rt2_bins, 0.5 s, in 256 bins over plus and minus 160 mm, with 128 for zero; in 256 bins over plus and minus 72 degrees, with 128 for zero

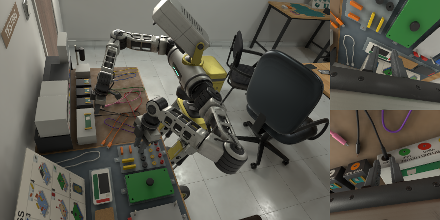R 488 -57 63, 23 -3 -97, 12 99 0, 21. L 354 299 185, 25 6 -97, -25 97 0, 26. Base. Camera 523 797 902, -32 -65 -69, -94 30 15

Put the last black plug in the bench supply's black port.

0 111 93 122 127 119 86 206 128 128 128 128 128 128 194 128 128 128
